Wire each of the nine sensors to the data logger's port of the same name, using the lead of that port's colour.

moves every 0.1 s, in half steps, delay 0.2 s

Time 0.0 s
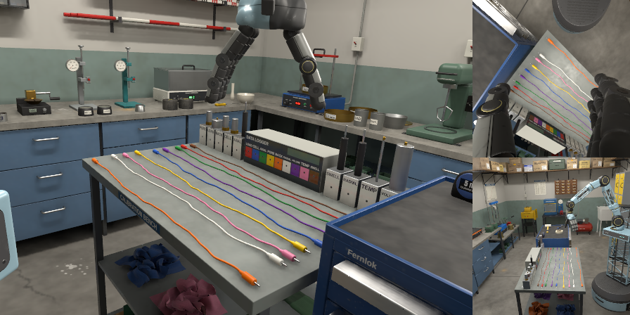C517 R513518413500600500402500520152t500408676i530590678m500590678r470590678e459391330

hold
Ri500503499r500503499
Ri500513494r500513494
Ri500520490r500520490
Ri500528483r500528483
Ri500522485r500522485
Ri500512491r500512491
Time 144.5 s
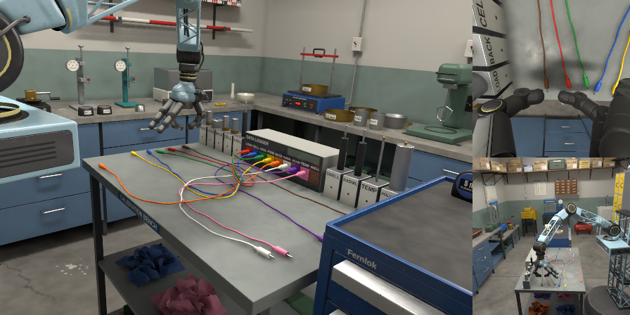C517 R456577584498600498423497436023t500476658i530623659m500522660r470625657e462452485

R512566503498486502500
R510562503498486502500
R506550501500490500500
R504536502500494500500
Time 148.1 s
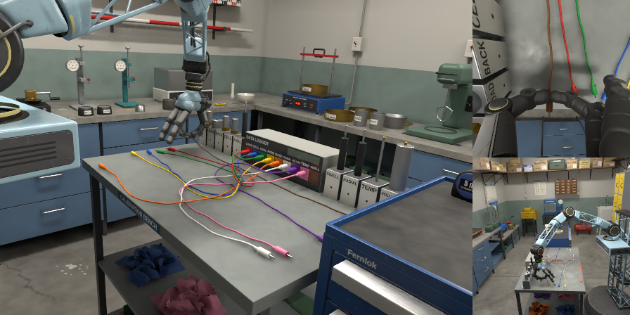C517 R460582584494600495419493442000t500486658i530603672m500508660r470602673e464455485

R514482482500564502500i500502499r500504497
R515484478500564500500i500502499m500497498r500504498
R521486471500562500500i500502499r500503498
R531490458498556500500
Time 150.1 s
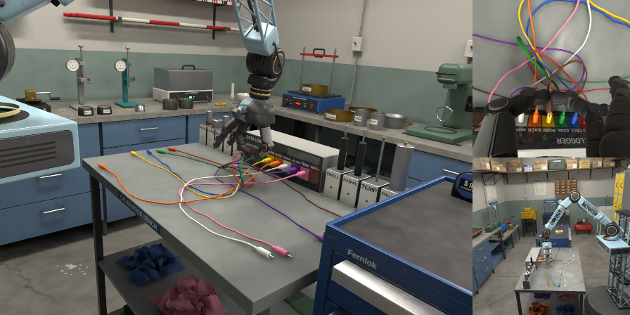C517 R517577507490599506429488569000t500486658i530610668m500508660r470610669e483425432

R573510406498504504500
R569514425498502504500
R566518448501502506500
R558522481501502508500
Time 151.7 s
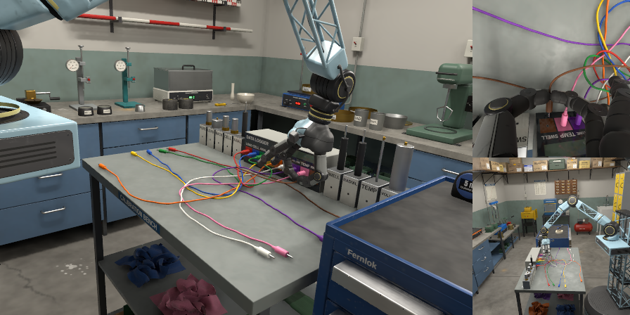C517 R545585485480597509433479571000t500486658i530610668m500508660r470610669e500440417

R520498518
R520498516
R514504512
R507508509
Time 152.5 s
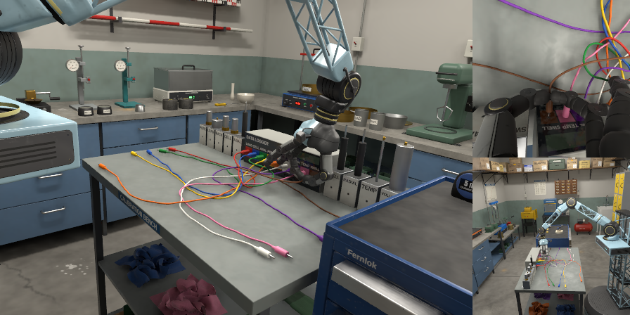C517 R551586489479597509433479571000t500486658i530610668m500508660r470610669e502445420

R502498504509498489500
R500496504516498480500
R498492504521498477500
R501492506520498479500
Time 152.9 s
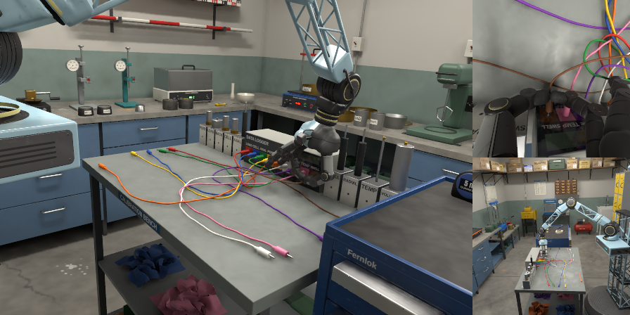C517 R551586490484598513431480570000t500486658i530610668m500508660r470610668e501442417

R502494504512500486500
R502496504
hold
hold
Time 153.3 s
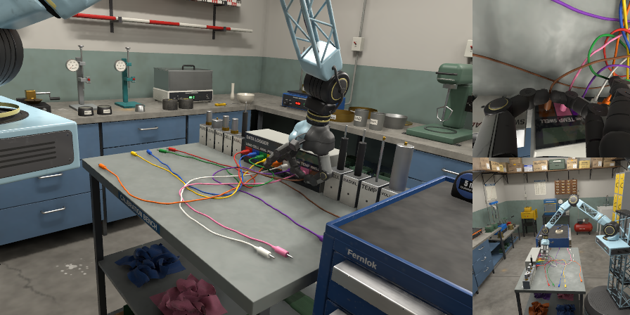C517 R551585491496597523429481567000t500485659i530610668m500508660r470610669e499438413

R505498505
R509498509
R511498511
R514498512
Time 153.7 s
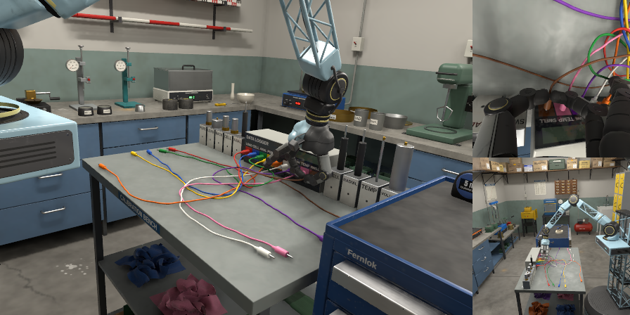C517 R552585491496597523429481567000t500485659i530610668m500508660r470610669e499438413

R516498514
R516498514
hold
R512496513502498498500
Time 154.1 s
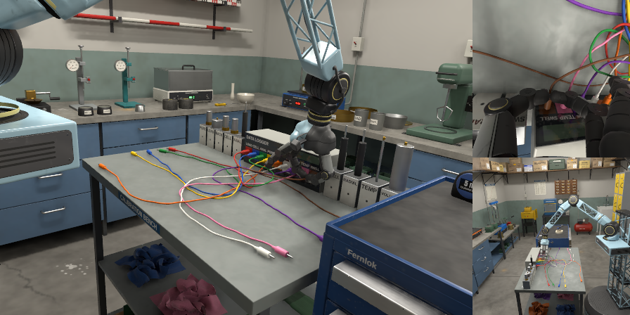C517 R553585492495597523429481567000t500485658i530610668m500508660r470610669e500439414

hold
hold
R509498509t500501499m500498499
R505498505t500500499m500499500
R498496498t500499500m500501500
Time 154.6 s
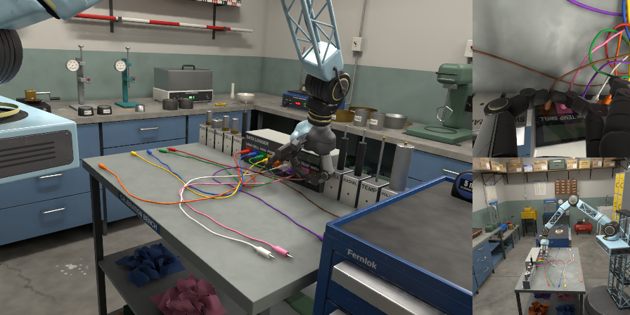C517 R553585492496597523429481567000t500485658i530610668m500508660r470610669e500439413

R491496491t500499500
R484496486t500499500m500502500
R482494486t500498500m500502500
R486490488t500495499i500507495m500507500r500507495
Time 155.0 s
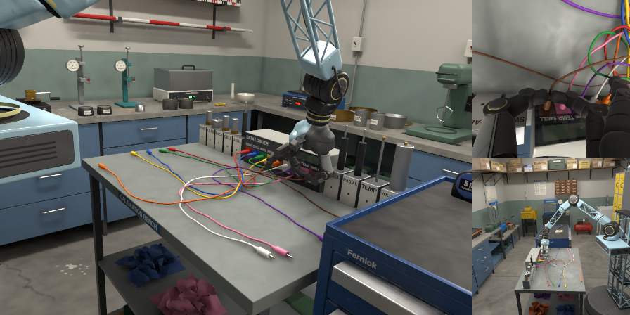C517 R551585491496597524428481567002t500484658i530610668m500509660r470610669e499437412

R488484487t500492499i500510492m500510500r500511492
R486476486498502500500t500492499i500511492m500511500r500512491
R483470480498506500500t500495500i500508494r500508493
R488468471494518501500t500498500i500505496
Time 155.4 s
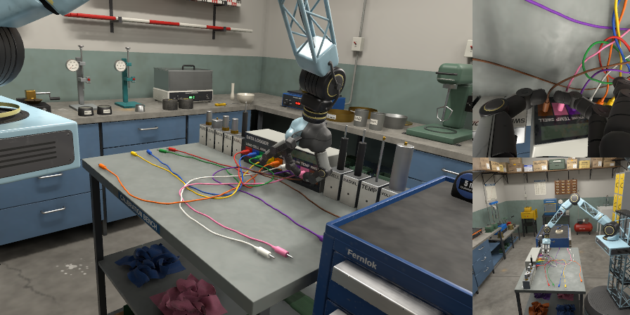C517 R548582488496597523428481567017t500478658i530619661m500518660r470620662e496433410

R493474459492530501500i500502498r500503497
R500482452488542499500r500503497
R503492441484552502500i500501499r500503497
R504496435482558502500r500503497
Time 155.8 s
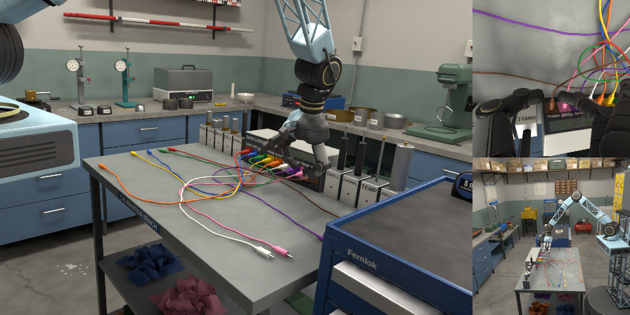C517 R547576480501598519443485581023t500475657i530624658m500522660r470620661e489424412

R504498431480560504500r500503497
R504496431483562506500r500503497
R502498431483562508500t500501500r500503497
R506498431483560510500r500503497
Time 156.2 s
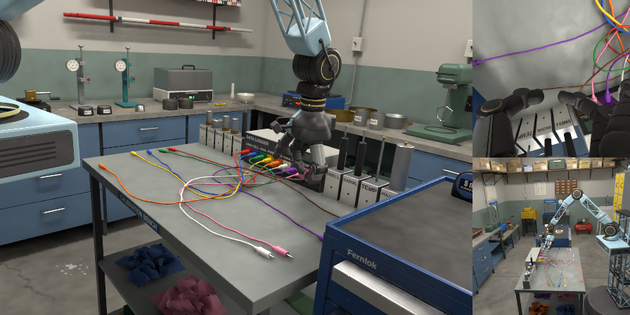C517 R548576466503600506484494599023t500475658i530624657m500522660r470618663e482419420

R510498434485560512500
R515498440488560514500r500505496
R517498442488560514500
R517498442490560515500r500505496
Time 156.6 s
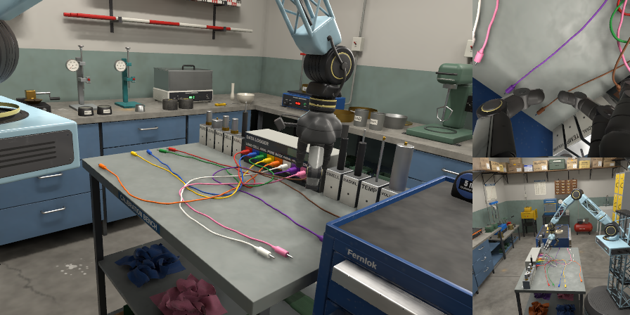C517 R549575451495600497529505596022t500476657i530624657m500522660r470616664e482420423

R517500443492558515500r500505496
R518500445494554515500r500504496
R515500454495548513500
R510500465499536510500r500504496
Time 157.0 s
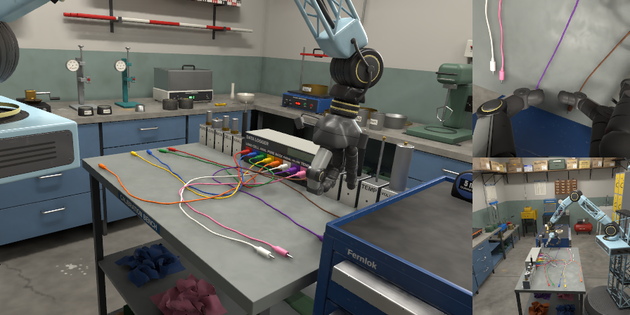C517 R553575440482598496565515575022t500476657i530624657m500522660r470621660e487424422

R507498477501522506500
R505500489500510504500
hold
hold
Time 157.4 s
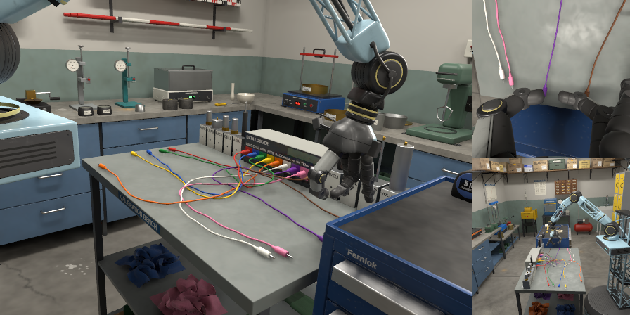C517 R554575434476597499577519561022t500476658i530624657m500522660r470621660e489427419

hold
R490510501
R480526502
R468542504
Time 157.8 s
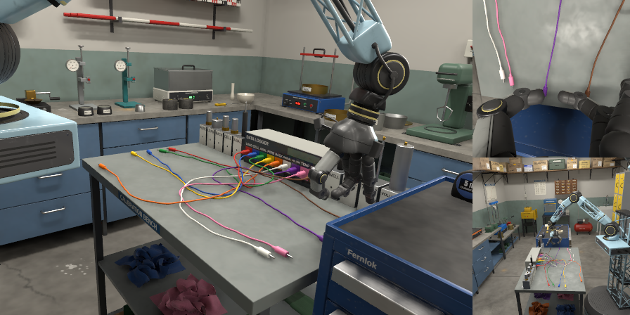C517 R554576434476597499577519561022t500476658i530624657m500522660r470621660e490427419

R466550506
R474548503r500505496
R484540500
R485528494r500503497
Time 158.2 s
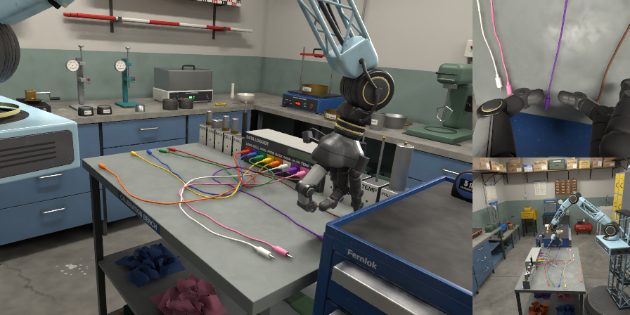C517 R548585435476597499577520561022t500476658i530624657m500522660r470622660e491430421

R480518486
R469508474
R455502463
R449500460r500499501
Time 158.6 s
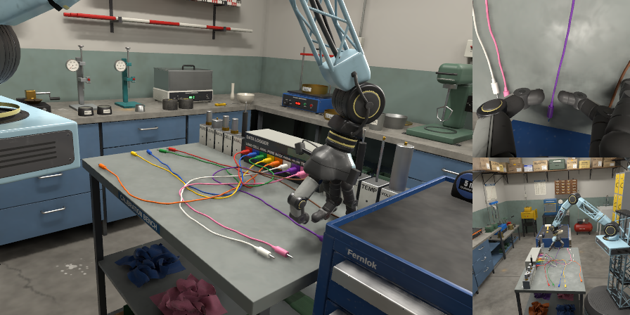C517 R543590432476597499577519561022t500476658i530624657m500522660r470626656e492430420

R449498462
R458490467498500500500
R473478475
R497462492500500496500
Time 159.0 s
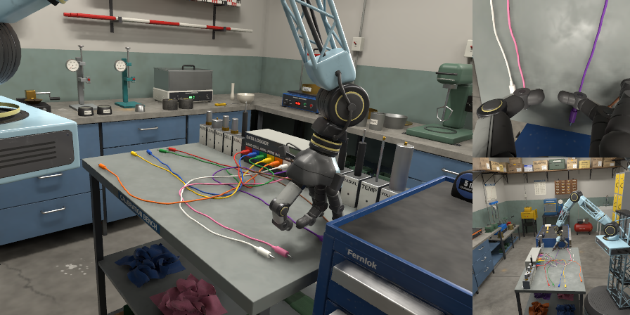C517 R533589424476597499577519561022t500476658i530624657m500522660r470625657e488424416

R523452507501500492500
R555456523502500486500
R581466534503500477500
R596478541505500473500
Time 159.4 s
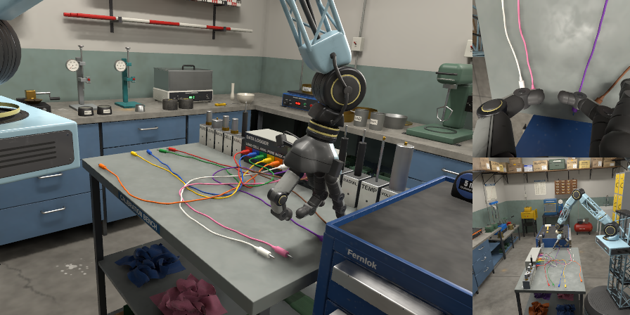C517 R537580425483598500578514561022t500476658i530624657m500522660r470625657e483419415

R594484541507502471500
R577488533505502475500
R553490524504502481500
R526494513
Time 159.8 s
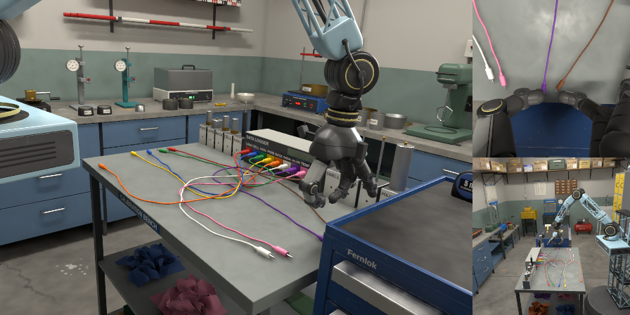C517 R556577433501600503579497561022t500476657i530624657m500522660r470625657e483419417

hold
hold
R500500500
hold
R500506502500504500500
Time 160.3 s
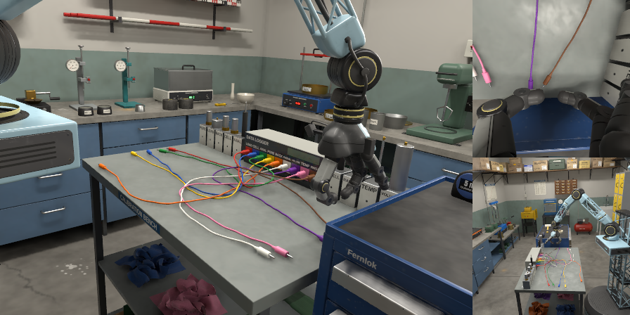C517 R560576435505600504579493560022t500476658i530624657m500522660r470625657e483419418

R498514502498512500500
R499528506498524500500
R499538508498532502500
R497546510498536502500
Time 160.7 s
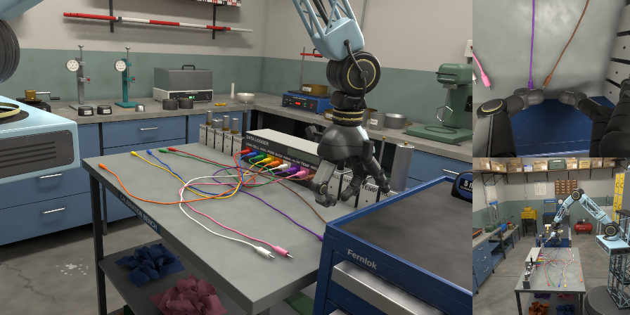C517 R560579435505600503585494553022t500476658i530624657m500522660r470625657e484421420

R497548508498538502500
R495546511498538502500
R497544508498534502500
R498540504498522500500
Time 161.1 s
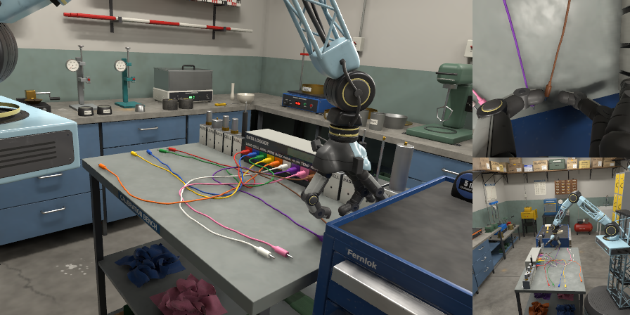C517 R559589437503600501596496528022t500476658i530624657m500522660r470625657e487428428

R498532504500512500500
R500520502500506500500
R500512500
hold
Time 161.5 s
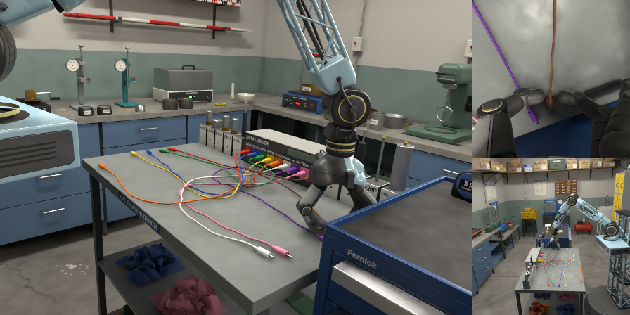C517 R559596438503600500599497516022t500476658i530624657m500522660r470625657e490433432

hold
Rt500499501
hold
Rt500501501m500499500
R500498500t500504501m500495500
R500494500
Rt500504500m500495500
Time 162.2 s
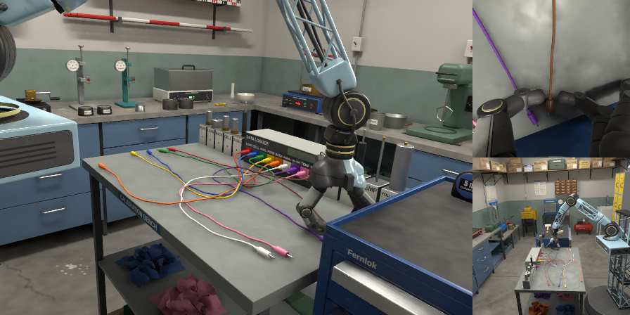C517 R559596438503600500599497516020t500478658i530624657m500520660r470625657e490433432

Rt500504500m500495500
Rm500495500
Rt500503500m500495500
Rt500504500m500495500
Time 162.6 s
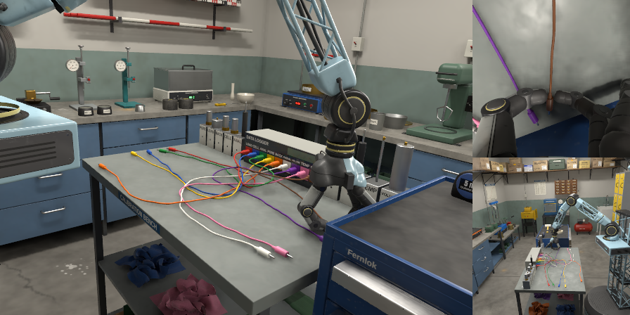C517 R559595438503600500599497516009t500482658i530624657m500514660r470625657e490433432

Rt500504500m500495500
Rt500504500m500495500
Rt500505499
Rt500501498i500500501m500498498r500499501
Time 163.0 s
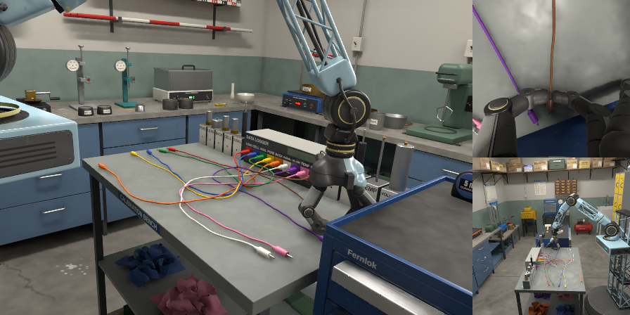C517 R559595438503600500599497516001t500485659i530624657m500509660r470625657e490433432

R500498500t500502498i500495505m500496497r500494505
R500492500t500503498i500493506m500494497r500493506
R500484500i500492506r500493506
R500474500i500494505r500492506
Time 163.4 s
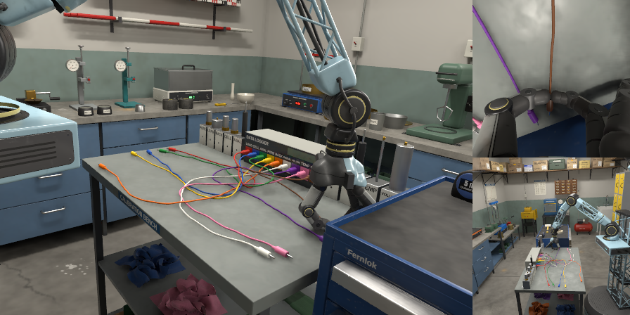C517 R559595438503600500599497516000t500486658i530620661m500509660r470620661e490432432

R500470500t500502499m500496498r500492506
R500478500
Rr500495503
Ri500501499
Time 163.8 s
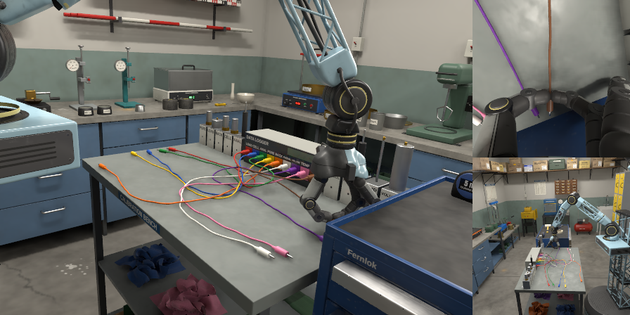C517 R559590438503600500599497516000t500486658i530613666m500508660r470612667e487429431

hold
R500496500i500501499r500499501
R498488502502496498500i500503497m500497498r500501500
R498478502502490496500
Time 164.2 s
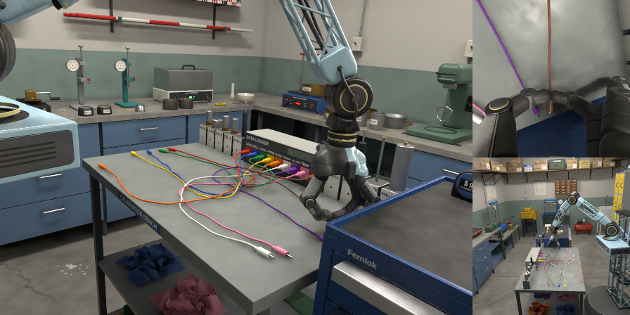C517 R559589438503600500599497516000t500486658i530611668m500508660r470609669e487429431

R495466505501478494500i500505496r500501499
R489460509503466494500r500502498
R486462514503454494500i500507495
R480472515503446496500
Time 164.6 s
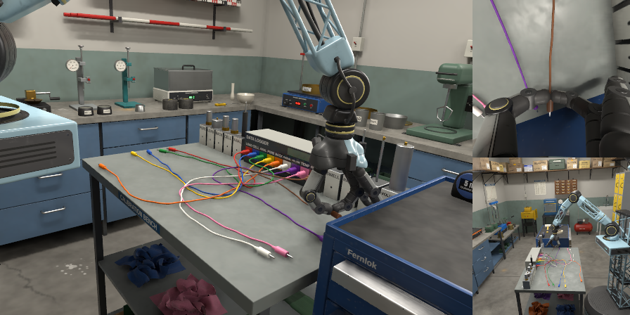C517 R558583440507600502595493531000t500486658i530611668m500508660r470610669e483423428

R480482519504440498500i500506495r500502498
R478490519504438500500t500501499i500504497m500498499r500503498
R480494521504438502500i500503497r500503498
R483498524504438502500r500503498
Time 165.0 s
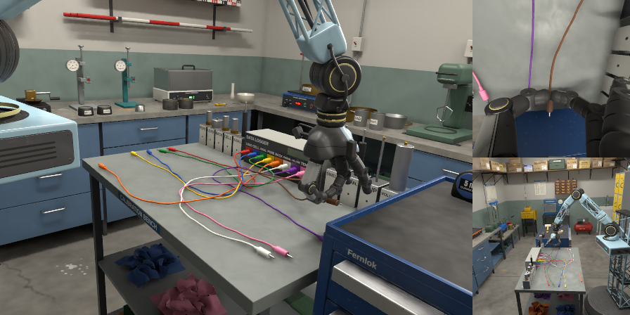C517 R554579443507599507573489567000t500486658i530615665m500508660r470612666e482418418

R487500528504436502500i500504497r500502499
R489500529504436500500r500502499
R492500531502438502500r500502499
R496500535502438502500
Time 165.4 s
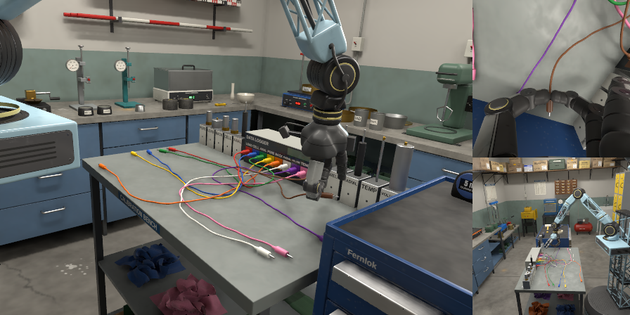C517 R551578449502599512535488593000t500486658i530617664m500508660r470616664e484419410

R501500538504438502500i500502498e522520483
R503502538504438502500i500502498r500501499
R500504536502438502500
R498508534502438502500
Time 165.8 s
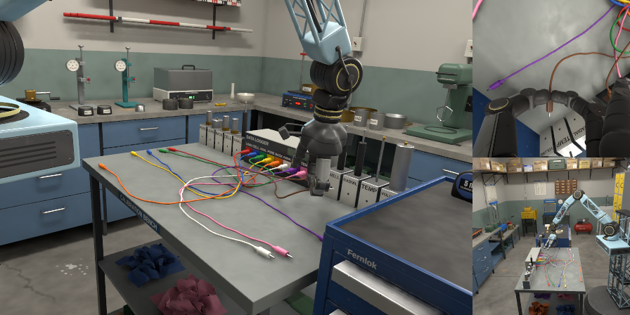C517 R550579457496599513490487599000t500486658i530617663m500508660r470617663e489423407

R494512533502438504500
R494514531502442504500
R502520532505450505500
R512524533505462507500
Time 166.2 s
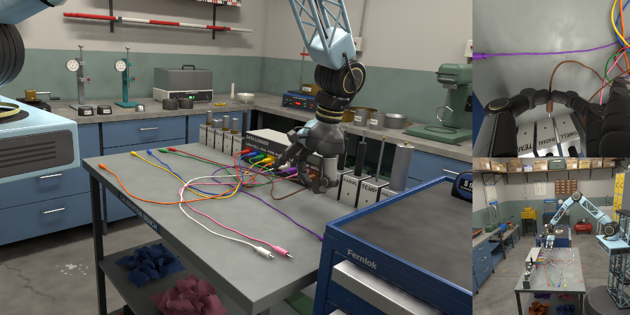C517 R549581464488599511448485584000t500486658i530617664m500508660r470618663e495430405

R524526531505476509500
R530524531503488510500
R525520523503496508500
R518514514503500506500
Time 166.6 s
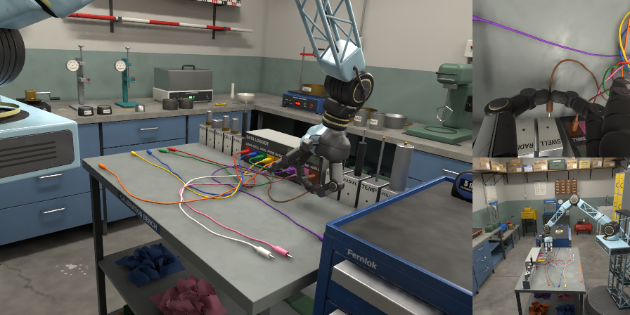C517 R553586470480597510433478571000t500486658i530617664m500508660r470618663e503441406

R509506505
hold
R498500502
hold
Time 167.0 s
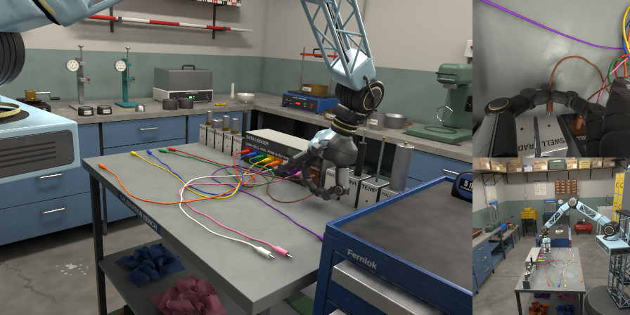C517 R556588472477597512434476571000t500486658i530617664m500508660r470618663e505446406

R500500502
R507498507
R514498514500498500500
R518498518
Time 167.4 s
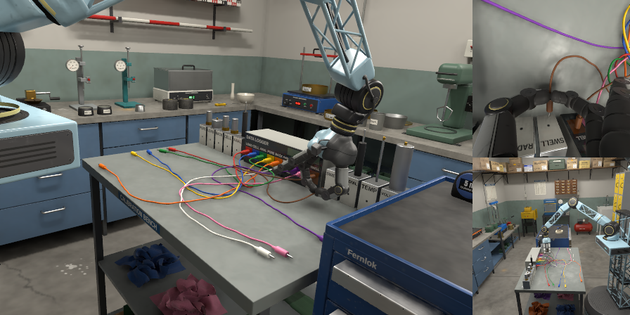C517 R556588473477597512434476571000t500486658i530617664m500508660r470618663e505446407

R518498518
R514502514
R509508509
R505510507
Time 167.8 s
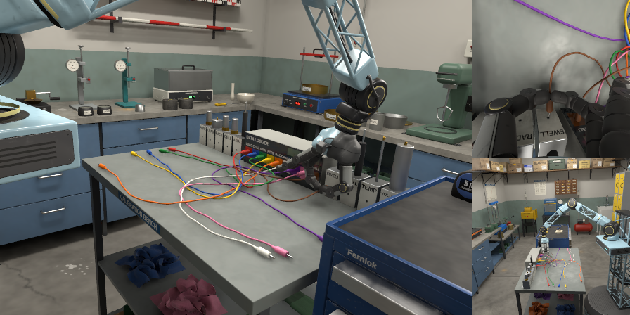C517 R560587476477597511433476570000t500486658i530617664m500508660r470618663e506449409

R505506507
R503504506
R504502503502500498500
R502498504507500489500
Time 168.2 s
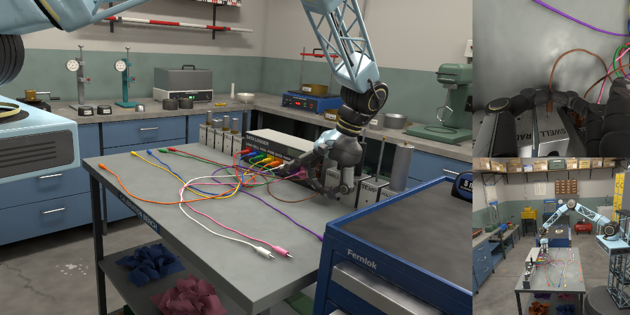C517 R561589478477597511433476570000t500486658i530617664m500508660r470618663e507451411

R501494506514500482500
R497492506519498477500
R498494504521498477500
R500494504
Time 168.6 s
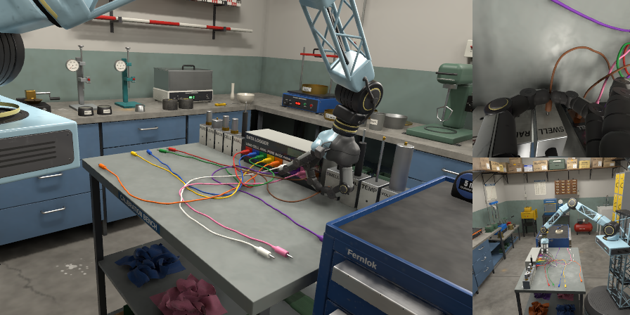C517 R561589479487597519430477568000t500485658i530617664m500508660r470618663e505446406

R500496502505500495500
hold
hold
hold
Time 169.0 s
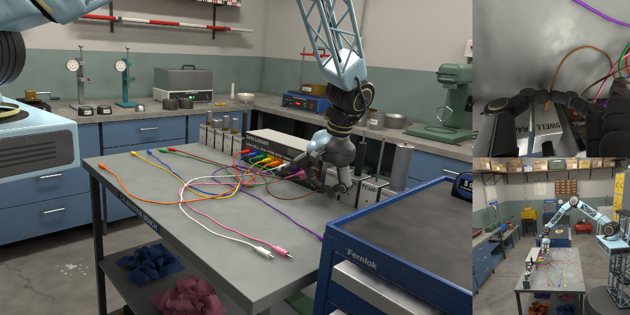C517 R561588479493597525429478567000t500485659i530617664m500508660r470618663e504444402

hold
R504500503
R507498505
R509498507
